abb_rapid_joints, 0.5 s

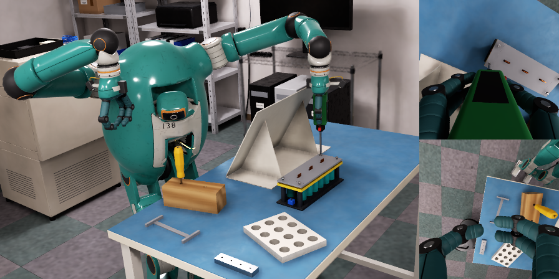R joints 89 87 -48 107 -71 109 105, 402 -332 333, 0 0 -100, -51 86 0, 14, tips 0 -16 129, 12 15 131, -12 15 131. L joints 104 78 -89 92 -75 84 -16, 497 333 214, 0 0 -100, 63 -78 0, 36, tips 0 27 145, 12 -26 146, -12 -26 146. Torso joints 473. Base. Camera 1697 -845 793, -79 49 -35, 55 83 -8
T_ROB_R: MoveAbsJ [89.0,86.9,-48.3,106.6,-70.9,109.0,105.2], vmax, fine, tool0;
T_ROB_R: g_MoveTo 14.1;
T_ROB_R: Set_thumb [0.0,-16.2,129.4];
T_ROB_R: Set_index [11.5,15.1,131.1];
T_ROB_R: Set_middle [-11.5,15.0,130.6];
T_ROB_L: MoveAbsJ [103.7,77.8,-89.4,92.4,-74.5,83.9,-16.3], vmax, fine, tool0;
T_ROB_L: g_MoveTo 35.9;
T_ROB_L: Set_thumb [0.0,27.0,145.1];
T_ROB_L: Set_index [11.5,-26.1,146.3];
T_ROB_L: Set_middle [-11.5,-26.0,146.3];
Set_torso [472.6];
Set_base [0.0,0.0,0.0];

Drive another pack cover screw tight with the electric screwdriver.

T_ROB_R: MoveAbsJ [88.8,86.8,-48.4,106.6,-71.0,108.9,105.1], vmax, fine, tool0;
T_ROB_R: g_MoveTo 13.7;
T_ROB_R: Set_thumb [0.0,-16.1,129.8];
T_ROB_R: Set_index [11.5,14.4,131.1];
T_ROB_R: Set_middle [-11.5,14.5,130.8];
T_ROB_L: MoveAbsJ [104.2,77.9,-89.1,92.1,-74.2,84.7,-16.1], vmax, fine, tool0;
T_ROB_L: g_MoveTo 21.0;
T_ROB_L: Set_thumb [0.0,3.4,135.6];
T_ROB_L: Set_index [11.5,-7.1,140.6];
T_ROB_L: Set_middle [-11.5,-7.2,140.6];
Set_base [0.1,0.1,0.0];
